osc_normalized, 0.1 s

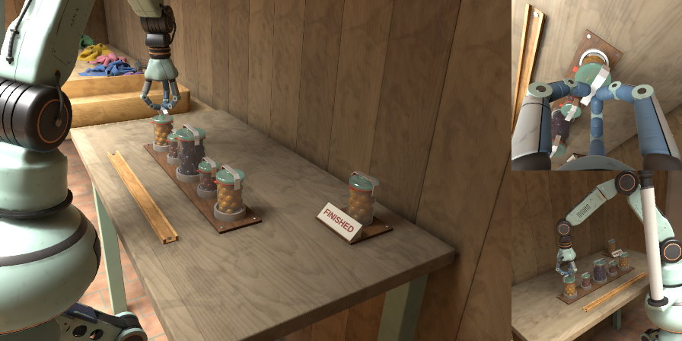R 327 347 131, 1 0 -100, 100 1 1, 6, tips 0 -18 133, 6 4 133, -7 4 132. Base. Camera -39 -840 491, 45 79 -42, 87 -49 2

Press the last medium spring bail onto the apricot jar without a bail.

[-0.001, 0.001, -0.027, 0.000, 0.000, 0.000, 1.00, 0.000, 0.000, 0.000, 0.000, 0.000, 0.000, 0.000, 0.000, 0.000, 0.000, 0.000, 0.000]
